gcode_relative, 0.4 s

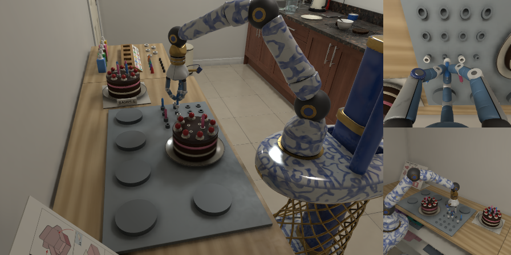R 455 -335 101, 1 0 -100, 49 87 1, 5, tips 0 -10 146, 10 5 146, -9 5 146. Base. Camera 631 716 645, -19 -82 -55, -98 21 2

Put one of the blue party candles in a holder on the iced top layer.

G91 G1 X-10.5 Y66.4 Z44.1 A0.0 B0.0 C0.0 S0.0
M100 (thumb) 0.0 -1.2 1.1
M100 (index) 1.2 0.6 1.1
M100 (middle) -1.1 0.6 1.1
